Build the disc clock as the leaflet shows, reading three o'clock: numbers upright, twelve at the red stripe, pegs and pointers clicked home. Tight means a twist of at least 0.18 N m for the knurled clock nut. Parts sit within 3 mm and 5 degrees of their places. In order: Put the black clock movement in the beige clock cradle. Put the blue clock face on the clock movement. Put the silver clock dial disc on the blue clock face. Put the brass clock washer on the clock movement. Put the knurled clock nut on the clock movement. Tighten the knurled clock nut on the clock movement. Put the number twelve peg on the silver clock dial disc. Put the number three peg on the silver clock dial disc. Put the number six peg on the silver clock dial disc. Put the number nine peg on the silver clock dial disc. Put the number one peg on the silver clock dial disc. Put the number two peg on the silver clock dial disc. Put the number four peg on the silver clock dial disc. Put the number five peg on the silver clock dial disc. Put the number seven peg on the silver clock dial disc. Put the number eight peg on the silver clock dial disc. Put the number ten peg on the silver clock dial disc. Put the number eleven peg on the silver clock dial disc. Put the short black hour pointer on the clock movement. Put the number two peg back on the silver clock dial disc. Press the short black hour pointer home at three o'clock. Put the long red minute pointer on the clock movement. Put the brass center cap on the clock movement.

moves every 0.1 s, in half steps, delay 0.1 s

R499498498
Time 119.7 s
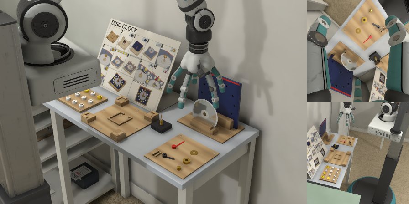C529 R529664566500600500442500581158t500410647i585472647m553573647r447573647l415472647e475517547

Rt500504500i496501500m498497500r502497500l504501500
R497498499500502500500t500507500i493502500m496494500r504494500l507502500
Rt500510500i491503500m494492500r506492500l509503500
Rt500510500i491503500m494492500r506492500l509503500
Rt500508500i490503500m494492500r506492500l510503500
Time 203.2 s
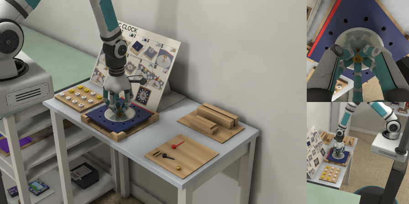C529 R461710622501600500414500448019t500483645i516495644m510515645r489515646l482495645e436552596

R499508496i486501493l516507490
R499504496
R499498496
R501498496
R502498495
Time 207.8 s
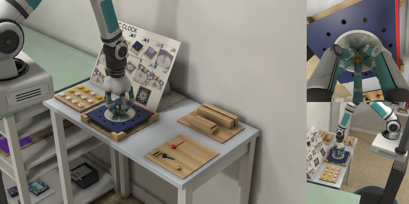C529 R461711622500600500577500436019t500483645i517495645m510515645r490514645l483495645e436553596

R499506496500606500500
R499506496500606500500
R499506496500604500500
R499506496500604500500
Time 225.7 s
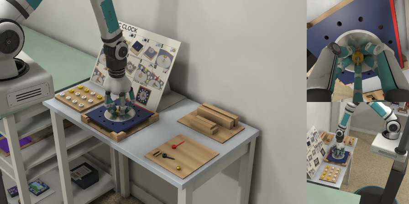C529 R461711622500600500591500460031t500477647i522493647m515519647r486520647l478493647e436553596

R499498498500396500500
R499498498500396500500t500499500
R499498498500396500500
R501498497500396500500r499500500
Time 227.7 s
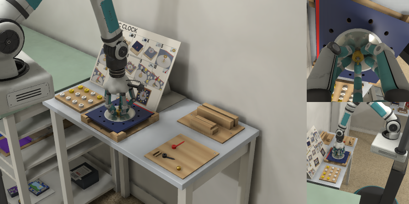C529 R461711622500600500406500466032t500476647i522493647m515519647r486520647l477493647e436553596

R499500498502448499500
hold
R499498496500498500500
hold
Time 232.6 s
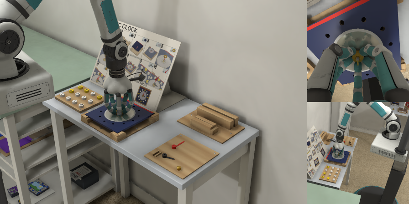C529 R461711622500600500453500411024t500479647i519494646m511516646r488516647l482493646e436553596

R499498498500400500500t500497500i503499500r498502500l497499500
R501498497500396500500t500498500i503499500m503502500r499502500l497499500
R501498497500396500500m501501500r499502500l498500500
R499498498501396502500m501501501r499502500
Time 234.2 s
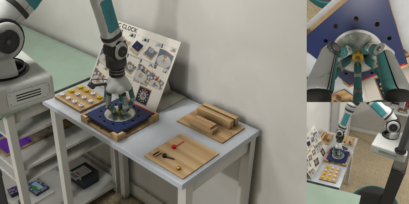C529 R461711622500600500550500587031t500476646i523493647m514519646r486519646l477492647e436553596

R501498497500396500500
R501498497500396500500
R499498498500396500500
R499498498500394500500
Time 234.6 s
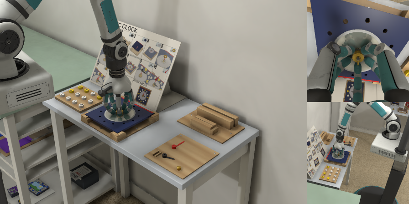C529 R461711622500600500474500597031t500476646i523493647m514519646r486519646l477492647e436553596

R499498498500394500500
R499498498500396500500
R499498498500396500500
R499498498500396500500
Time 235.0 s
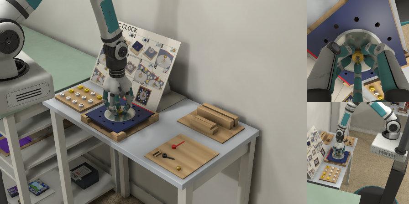C529 R461711622500600500413500550031t500476646i523493647m514519646r486519646l477492647e436553596

R499498496500396500500
R499498496500396500500
R499498498500416500500
R499498498500456500500
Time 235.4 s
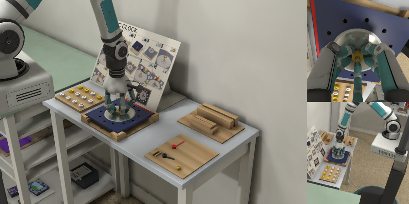C529 R461711622500600500403500476031t500476646i523493647m514519646r486519646l477492647e436553596

hold
hold
hold
R501500497502502499500t500503500i497501500m499498500r502498500l503501500
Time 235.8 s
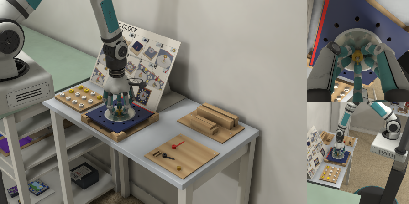C529 R461711622500600500406500465031t500476646i523493647m514519646r486519646l477492647e436553596

Rt500505500i495501500m497496500r503497500l505502500
R499498498500502500500i495501500r503497500
R499498498500510500500t500505500i495501500m497496500r503496500l505502500
R499498498500548500500t500499500i495502500m497496500r503496500l505502500
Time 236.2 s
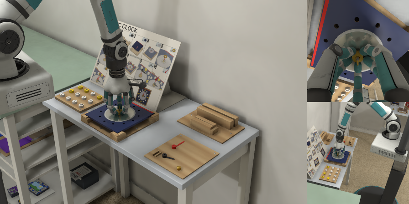C529 R461711622500600500405500468023t500480647i518494647m512516647r489516647l481494647e436553596

R499498496500586500500t500501499i498501499m499498499r500499499l502501499
R499498498500600500500t500506496i492503495m495493495r504493495l508502495
R499500498500602500500t500512494i485506490m491488491r508487491l515505490
R499498498500604500500t500514493i482507488m488485489r511484489l519506488
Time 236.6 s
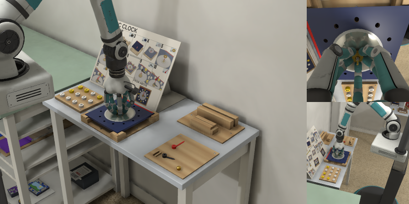C529 R461712622500600500407500536020t500482646i516494646m511514646r490515646l483495646e436553596

R499496498502606499500t500512494i483507489m489486490r510485490
R499498498502606499500r509484490l518504489
R499498498500608500500i484508490
R499496498500608500500r508484490
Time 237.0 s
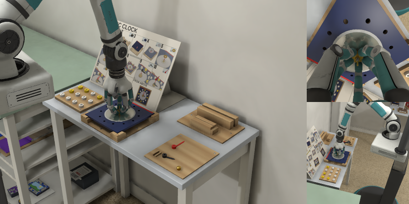C529 R461712622500600500461500592019t500482646i515493646m511514646r491516646l483495646e436553596

R499496498500606500500
R499498498501606502500
R501498497501608502500
R501496496500608500500
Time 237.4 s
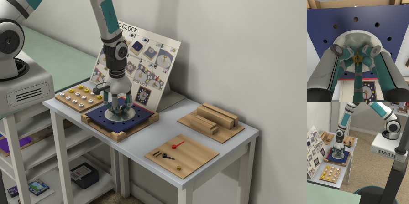C529 R461712622500600500540500592019t500482646i515494646m510514646r491516646l483495646e437553596

R499496496500606500500
R499498498502602499500
R499498498500590500500i485509490m489487490r508483490
R499500496500580500500
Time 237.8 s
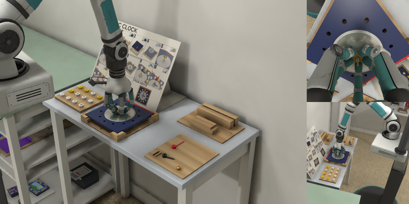C529 R461712622500600500591500540019t500482646i515494646m511514646r491516646l483495646e437553596

R499500496500576500500
R499500496500576500500
R499500496500576500500
R499500496500576500500
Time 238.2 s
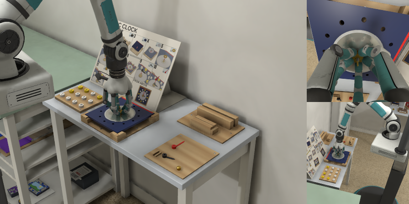C529 R461712622500600500599500484019t500482646i516494646m511514646r491516646l483496646e437554596

R499502496500576500500t500512494i485510490m488487490r506483490l518503490
R499500496500576500500
R499500496500576500500
R499502496500576500500
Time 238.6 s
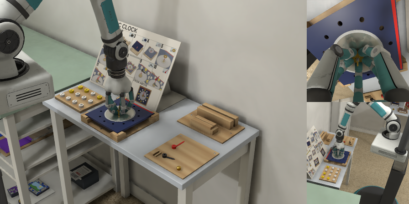C529 R461712622500600500575500434019t500483646i516494646m511513646r491516646l483496646e437554596

R499500496500576500500
R499500496500576500500i486513490m486489490r504481490l519500490
R499500496500576500500
R499500496502578499500i487516490l519497490
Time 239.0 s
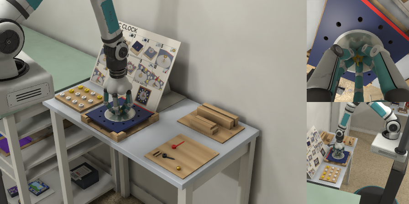C529 R461712622500600500528500404019t500483646i515491646m512512645r492517646l483498646e437554596

R499500496502578499500m484491491r503480490
R499500496500578500500i488518490r506482490l520494491
R499500496500578500500m482492491l520493491
R499500496500566500500i488519490m481492490l520492490
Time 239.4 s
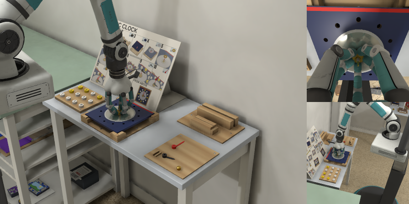C529 R461712622500600500478500402019t500483645i515491646m513511645r489514645l483499646e437554596

R499500496500536500500
Ri487519489m480494490l520490490
Rl521489490
hold
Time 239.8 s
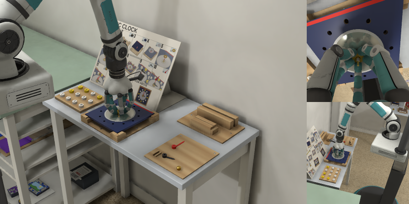C529 R461712622501600500457500410019t500483646i515491646m513512646r490514645l483499646e437554596

Rt500507496i490508494m490494494r504489494l512498494
Rt500501499i498502499m498499499r501498499l502500499
Rt500499500i501500500m501500500r500501500l500501500
Rm500501500l499500500
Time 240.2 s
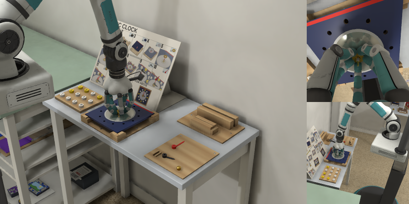C529 R461712622501600500457500410021t500482646i516489646m515512646r490516646l482499646e437553596

Rt500499500i501501500m500501500r500501500
Ri502501500m500501500r499501500l499499500
Rt500497500i504501500m501503500r498503500l497498500
Rt500497500i505501500m501504500l496497500
Rr499501500
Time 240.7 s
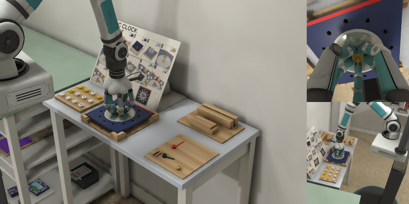C529 R461712622500600500456500410026t500479646i519490646m515514646r488518646l479498646e437554596

Ri504500500m501501500l497498500
Rt500499500l499500500
Ri501500500
Ri499500500l501501500
Ri498500500
hold
R499490498500494500500t500501500
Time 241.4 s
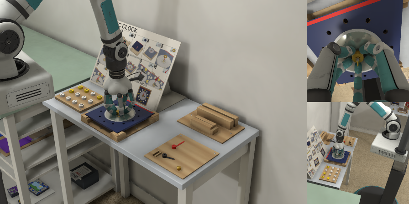C529 R461712622500600500457500410028t500478646i520490646m516515646r488518646l478497646e437554596

R498468501500476500500
R491452512500452500500t500500501i501501500m499502500r499500500l499498500
R479454531500430500500t500499501i502502501m499503501r499501501l499497501
R470470547500414500500t500498501m498503501l499496501
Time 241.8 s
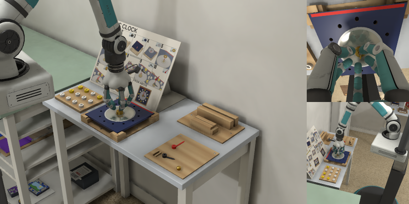C529 R459704625500600500489500401029t500478646i521491646m515517646r487518646l478496646e432548595

R466490554500408500500r499501501
R468504558501406502500t500499500i501501500
R466510554501406502500m499499499
R467508552502406499500
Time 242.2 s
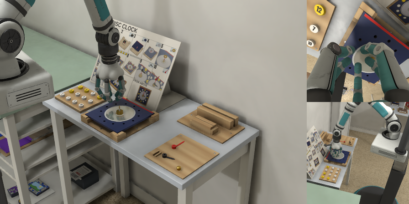C529 R452704637500600500556500417031t500476647i522492646m514519647r487519647l477493646e426550601

R466508554502406499500
R466510559500408500500
R461512565500408500500
R458518568501418502500
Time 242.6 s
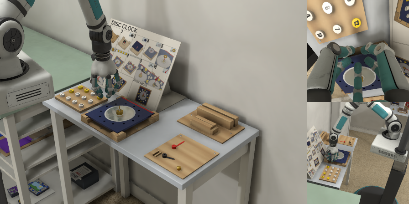C529 R444707651501600500596499473031t500476647i523492646m514519646r487519647l477493646e421554608

R460536561501446502500
R471546544502472499500
R486542522502490499500
R497528503
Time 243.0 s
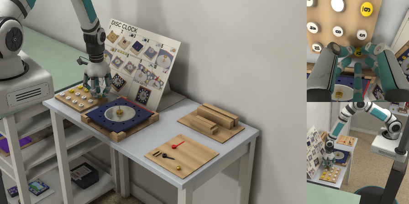C529 R438715661501600500600499500031t500476647i523492646m514519646r487519647l477493646e418563616

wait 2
R499500498
hold
Rt500503500i498501500m498499500r502497500l502500500
R499502498t500506500i495502500m496496500r504494500l506501500
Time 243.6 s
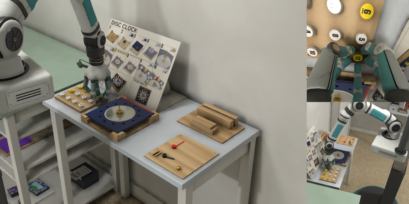C529 R438717661500600500600500500031t500477647i523492646m514519646r486519647l477493646e418565616

R499504498t500509500i491503500m495493500r503496500l509502500
Rt500505500i495502500m497496500r503496500l505501500
Rt500505500i495502500m497496500r503496500l505502500
Rt500502499i498501499m499498499r501498499l503501499
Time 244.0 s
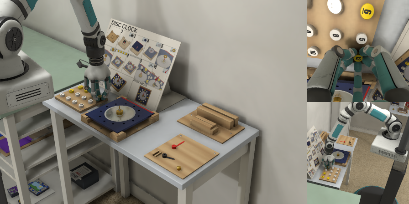C529 R438717661500600500600500500019t500484647i517495647m511515647r490515647l482494647e418565617

Rt500506497i492503496m495493496r505494496l509503496
Rt500510494i486505492m492488492r508489492l514504492
Rt500513493i484505490m490486490r510486490l517503490
Rt500512493l515503491
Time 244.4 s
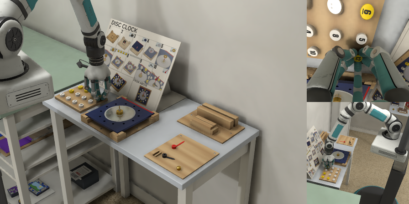C529 R438717661500600500600500500016t500485646i515495646m509513646r490513646l485496646e418565617

R501496496t500511494
R501480496
R507460491
R526438478
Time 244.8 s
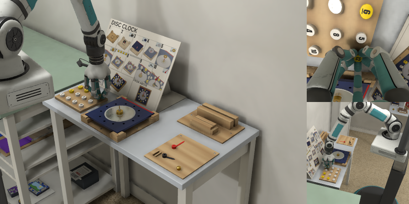C529 R438713661500600500600500500015t500485646i515495646m509513646r490513646l485496646e418561615

R550438461
R577462443
R594486431r510487491l514502492
R601494426
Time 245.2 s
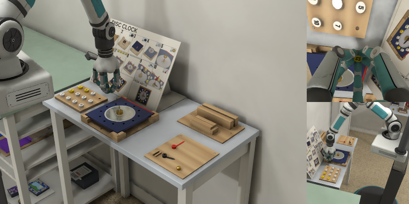C529 R454705650500600500600500500015t500485646i515495646m509513646r490513646l485496646e426554605

R600496429
R591502434
R572512447
R538524470
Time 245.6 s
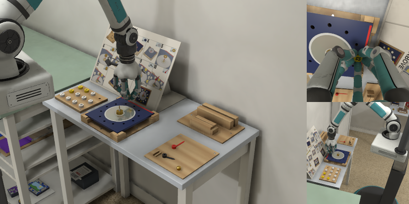C529 R474706636500600501600500500015t500485646i515495646m509513646r490513646l485496646e437556598

R511528488
R499522498
R499518498
R499516498
